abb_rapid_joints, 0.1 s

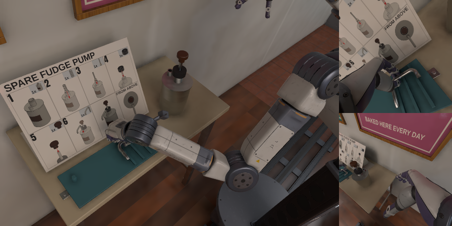R joints 83 9 -60 95 77 -79 54, 476 149 356, -33 32 -89, 80 60 -8, 96, tips 15 -12 123, 21 106 124, 4 106 125, -13 107 122, -28 104 102. L joints -16 26 69 95 47 -82 -34, 245 686 29, 0 0 -100, -92 -39 0, 7, tips 15 -36 124, 24 -58 126, 6 -58 125, -10 -40 63, -21 -39 57. Torso joints 707. Base. Camera -247 801 796, 57 -31 -76, -34 -93 13
T_ROB_R: MoveAbsJ [82.7,9.1,-59.8,94.7,76.9,-79.1,54.3], vmax, fine, tool0;
T_ROB_R: g_MoveTo 96.0;
T_ROB_R: Set_thumb [15.0,-12.0,123.1];
T_ROB_R: Set_index [21.1,105.7,124.2];
T_ROB_R: Set_middle [4.0,106.3,125.3];
T_ROB_R: Set_ring [-12.5,106.7,121.6];
T_ROB_R: Set_little [-28.1,104.4,102.2];
T_ROB_L: MoveAbsJ [-15.7,26.4,69.4,94.7,47.3,-81.5,-34.2], vmax, fine, tool0;
T_ROB_L: g_MoveTo 6.6;
T_ROB_L: Set_thumb [15.3,-36.5,124.3];
T_ROB_L: Set_index [23.8,-57.9,125.6];
T_ROB_L: Set_middle [6.0,-58.3,125.1];
T_ROB_L: Set_ring [-9.9,-40.2,63.4];
T_ROB_L: Set_little [-21.0,-39.0,57.1];
Set_torso [707.3];
Set_base [0.0,0.0,0.0];

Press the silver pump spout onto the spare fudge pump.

T_ROB_L: MoveAbsJ [-15.9,27.2,69.9,95.9,47.8,-83.2,-33.1], vmax, fine, tool0;
T_ROB_L: g_MoveTo 0.0;
T_ROB_L: Set_thumb [17.4,-60.4,114.4];
T_ROB_L: Set_index [21.9,-45.8,121.0];
T_ROB_L: Set_middle [5.7,-46.9,119.6];
T_ROB_L: Set_ring [-9.9,-40.3,61.3];
T_ROB_L: Set_little [-20.3,-40.0,55.0];
Set_base [0.1,0.0,0.0];
